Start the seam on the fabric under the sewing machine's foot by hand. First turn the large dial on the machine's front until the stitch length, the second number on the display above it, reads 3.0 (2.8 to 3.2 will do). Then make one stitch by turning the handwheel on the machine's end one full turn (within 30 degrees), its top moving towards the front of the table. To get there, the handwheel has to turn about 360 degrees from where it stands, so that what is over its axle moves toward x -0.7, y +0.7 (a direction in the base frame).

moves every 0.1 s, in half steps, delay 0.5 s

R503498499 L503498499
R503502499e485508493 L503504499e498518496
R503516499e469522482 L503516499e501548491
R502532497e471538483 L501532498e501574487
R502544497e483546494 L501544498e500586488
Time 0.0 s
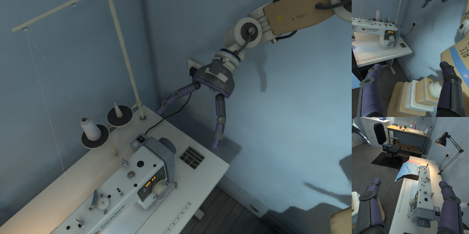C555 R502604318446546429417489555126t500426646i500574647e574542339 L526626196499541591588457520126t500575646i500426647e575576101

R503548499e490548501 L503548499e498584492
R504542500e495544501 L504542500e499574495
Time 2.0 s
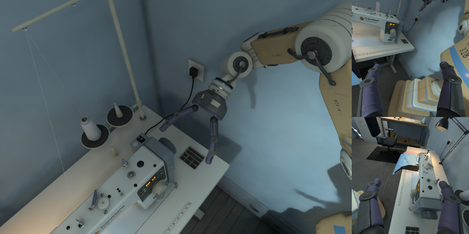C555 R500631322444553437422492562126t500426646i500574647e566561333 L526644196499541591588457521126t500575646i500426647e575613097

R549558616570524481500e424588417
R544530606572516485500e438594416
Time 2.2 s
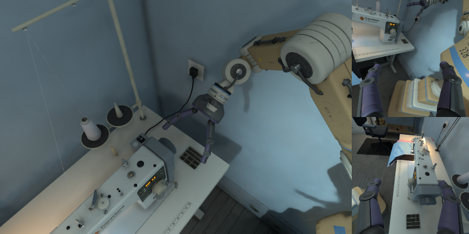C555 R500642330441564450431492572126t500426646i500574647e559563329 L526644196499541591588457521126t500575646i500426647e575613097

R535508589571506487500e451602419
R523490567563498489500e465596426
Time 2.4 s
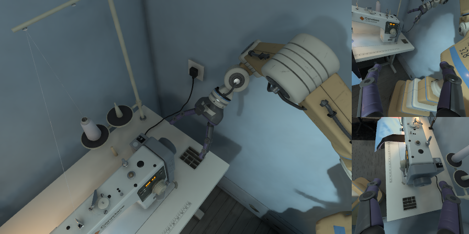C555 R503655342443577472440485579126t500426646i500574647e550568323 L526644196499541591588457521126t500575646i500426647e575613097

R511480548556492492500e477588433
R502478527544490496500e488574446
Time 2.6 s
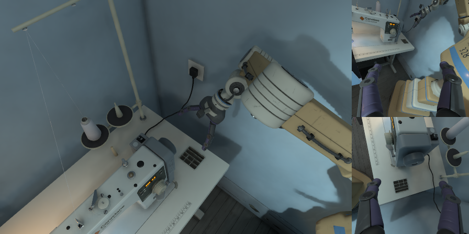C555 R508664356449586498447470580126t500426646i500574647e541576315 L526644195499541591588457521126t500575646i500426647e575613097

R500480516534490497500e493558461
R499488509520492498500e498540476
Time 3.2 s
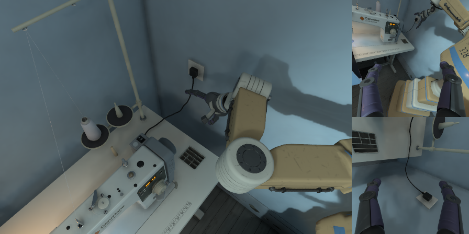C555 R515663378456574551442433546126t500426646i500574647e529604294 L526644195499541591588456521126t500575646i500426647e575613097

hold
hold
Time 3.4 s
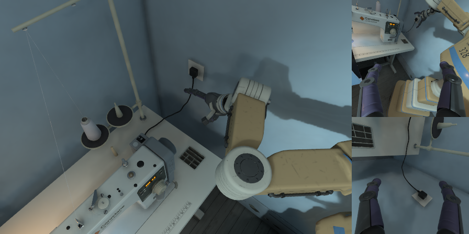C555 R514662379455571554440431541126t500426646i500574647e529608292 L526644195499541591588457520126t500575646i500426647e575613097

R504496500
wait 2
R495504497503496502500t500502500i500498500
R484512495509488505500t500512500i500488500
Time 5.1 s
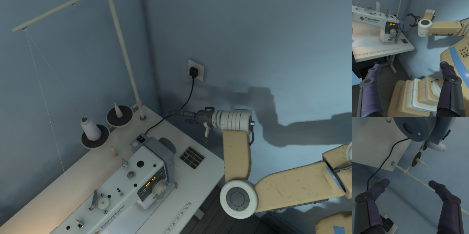C555 R496670369417543536447419476085t500446646i500547647e536648291 L526644195499541591588456520126t500575646i500426647e575613097

R494504385495482492500t500500499i500503500e574534512
R485512389498486496500t500499500i500512501e560522501
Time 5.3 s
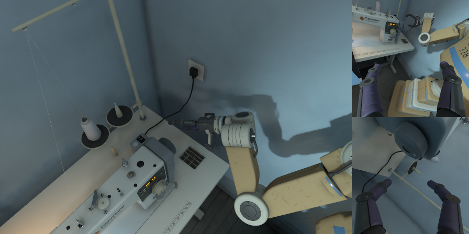C555 R496670359415545528448420470078t500451646i500546647e549666292 L526644195499541591588457520126t500575646i500426647e575613097

R478520396501490498500e554516511
R482522424506496501500e551512535
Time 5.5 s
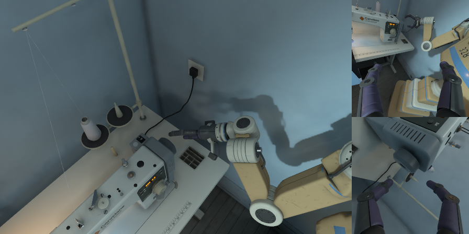C555 R496670348415549520447422467074t500452646i500543647e562677294 L526644195499541591588457520126t500575646i500426647e575613097

R483514450510500506500e524498589
R491518464512502507500e489478624
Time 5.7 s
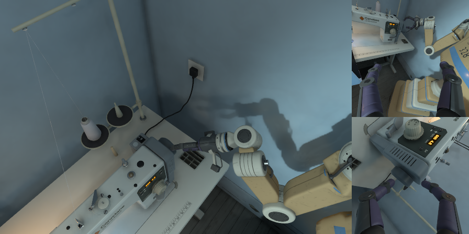C555 R495671336416552514446423465061t500457646i500535646e572683296 L526644195499541591588456520126t500575646i500426647e575613097

R499528474514504504500e473478580
R499530478514506504500e482494510
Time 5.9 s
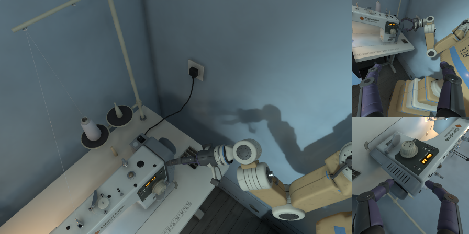C555 R493673324417554510446424463071t500454646i500542647e580685297 L526644195499541591588456520126t500575646i500426647e575613097

R498528476519508504500e505514456
R509534477528510508500e536522428
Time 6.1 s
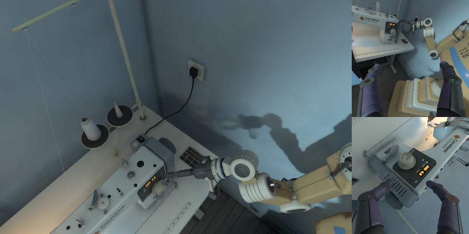C555 R491676317416554512447426460071t500456646i500544647e586687302 L526644195499540591588456520126t500575646i500426647e575613097

R515532479530508509500e549518434
R511518481524502507500e535510458
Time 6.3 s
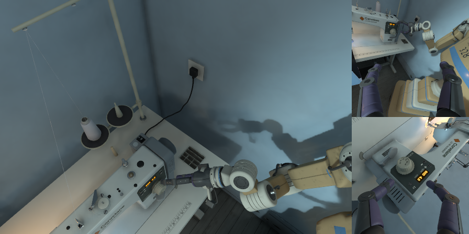C555 R490679314415551516448426457071t500456646i500544647e585685316 L526644195499541591588457520126t500575646i500426647e575613097

R505506487514498504500e518504478
R503500495e505500491
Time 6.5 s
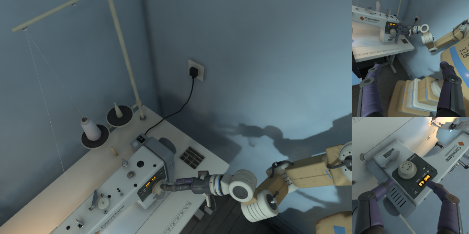C555 R489683311415548521448428454071t500456646i500544647e584684318 L526644195499541591588456521126t500575646i500426647e575613097

hold
R502498501
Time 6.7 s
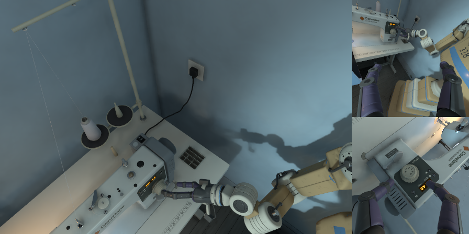C555 R490687309415543529448433448071t500456646i500544647e587687310 L526644195499541591588456520126t500575646i500426647e575613097

hold
R497500505t500510500i500489500
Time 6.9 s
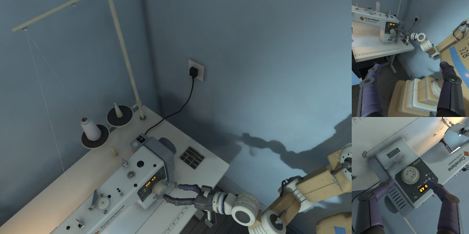C555 R491688307414539533449436443071t500456646i500544647e592688305 L526644195499541591588457520126t500575646i500426647e575613097

R487506511t500512500i500488500
R475510515t500512500i500488500
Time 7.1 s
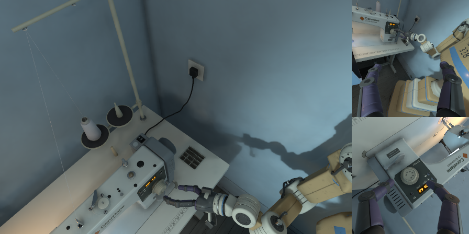C555 R491688306414539533449437442071t500456646i500544647e593688304 L526644195499541591588456520126t500575646i500426647e575613097

R469512516500500500500t500512500i500488500
R469512516t500503499i500497499
R475510515t500510498i500486497
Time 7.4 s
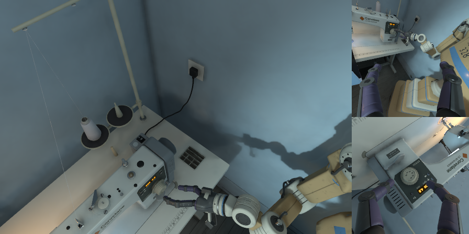C555 R491688306414539533449437442071t500456646i500544647e593688304 L526644195499541591588456520126t500575646i500426647e575613097

R479506511t500505500i500495500
R486504508
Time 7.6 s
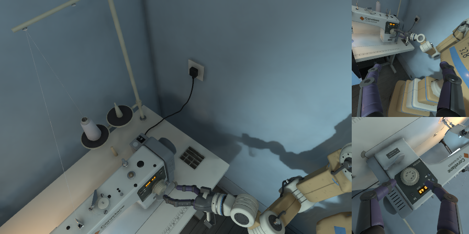C555 R489689307414539533449437442058t500463646i500537647e592688305 L526644195499541591588456520126t500575646i500426647e575613097

R491502507t500505499i500493499
Rt500514495i500478493
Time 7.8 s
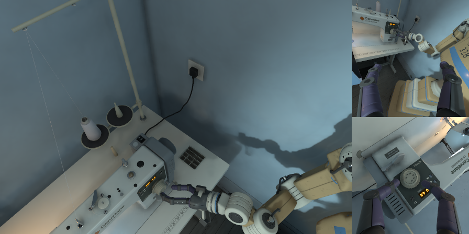C555 R486691309414539533449437442045t500469646i500531647e590687308 L526644195499541591588456520126t500575646i500426647e575613097

Rt500522491i500467486
Rt500521492i500468487
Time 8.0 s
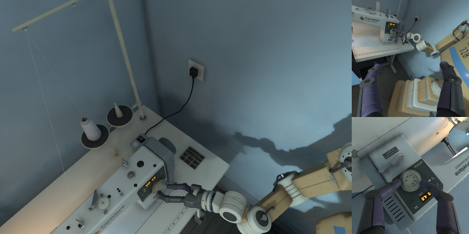C555 R482692311414539533449437442039t500472646i500528646e588687310 L526644195499541591588456520126t500575646i500426647e575613097

Rt500522492i500467487
Ri500467486
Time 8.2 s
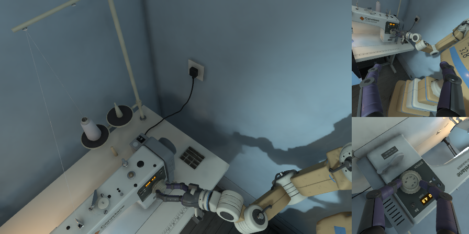C555 R481693311414539533449437442036t500474646i500527647e587687310 L526644195499541591588457520126t500575646i500426647e575613097

R499498502498500503500
R499500502491500507500
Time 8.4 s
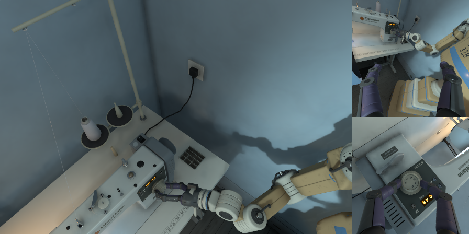C555 R480693311414539533449437442035t500474646i500526646e587686311 L526644195499541591588457520126t500575646i500426647e575613097

R501500503482500515500
R501500503469500528500
R501502503461500535500
R501502503457498537500
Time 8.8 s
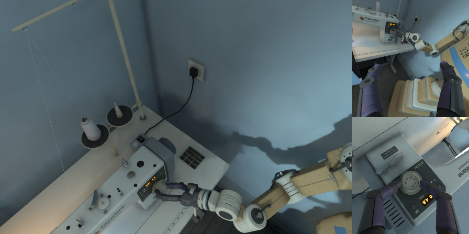C555 R480693311414539533449437442034t500475646i500526646e587686311 L526644195499541591588456520126t500575646i500426647e575613097

R501502503456498539500
R499502502456500539500
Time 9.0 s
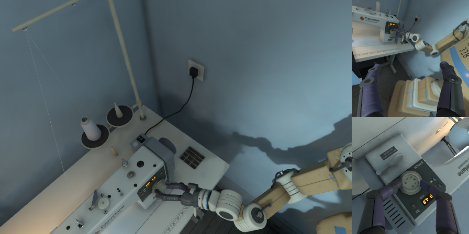C555 R480693311413538532451434444034t500475646i500526646e588686312 L526644195499541591588456520126t500575646i500426647e575613097

R499500502457500537500
R499500502457498537500
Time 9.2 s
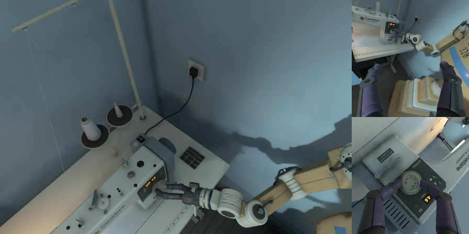C555 R480693312410532529457424451034t500475646i500525646e592687315 L526644195499541591588456520126t500575646i500426647e575613097

R499500502459498538500
R497500501459500538500
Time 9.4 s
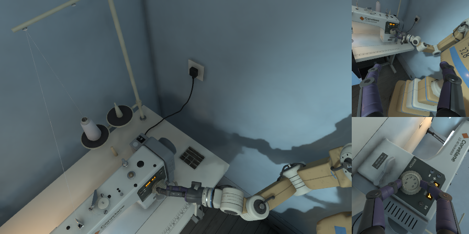C555 R481693312406524524469412464034t500475646i500526646e597686318 L526644195499541591588457520126t500575646i500426647e575613097

R497500501456500539500
R498498499457500537500
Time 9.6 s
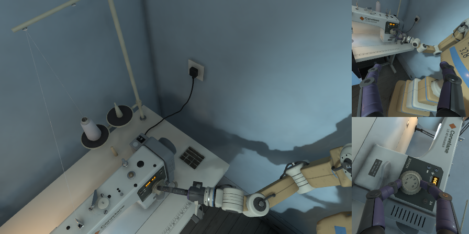C555 R481694312403513521482404480034t500475646i500526646e600686318 L526644195499541591588457520126t500575646i500426647e575613097

R498498499460500536500
R498498499464500532500
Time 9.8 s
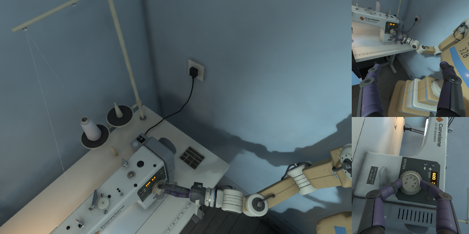C555 R481694312402503519496400496034t500475646i500526646e601686317 L526644195499541591588456520126t500575646i500426647e575613097

R498496499470500526500
R498494499480502518500
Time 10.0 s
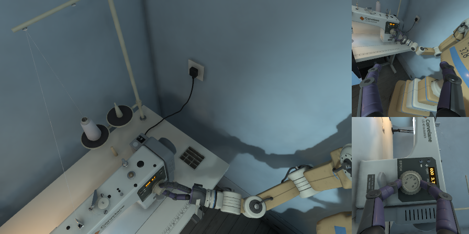C555 R481694312402492519510401511034t500475646i500526646e601687314 L526644195499541591588456520126t500575646i500426647e575613097

R500494500489502510500
R500494500494500506500
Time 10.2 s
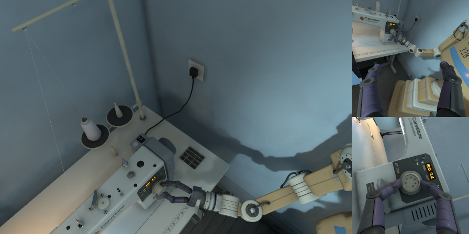C555 R481695312404482521523407527034t500475646i500526646e600688309 L526644195499541591588456520126t500575646i500426647e575613097

hold
hold
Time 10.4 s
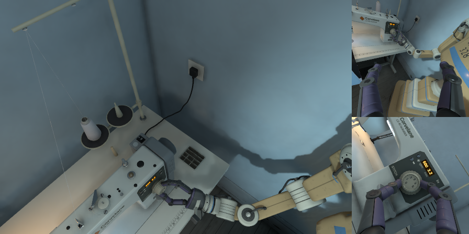C555 R480695312406474524534415539034t500475646i500526646e597688304 L526644195499541591588456520126t500575646i500426647e575613097

Rt500513496i500481494
R503492499t500501500i500498500
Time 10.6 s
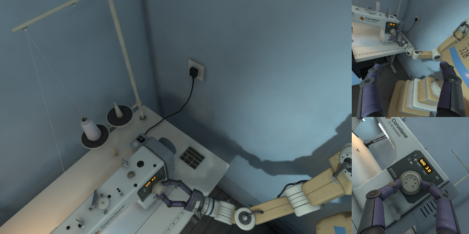C555 R480695311409470527540421546034t500475646i500526646e595688300 L526644195499541591588456520126t500575646i500426647e575613097

R508494498t500498500i500502500
R518492497501498503500t500497500i500504500
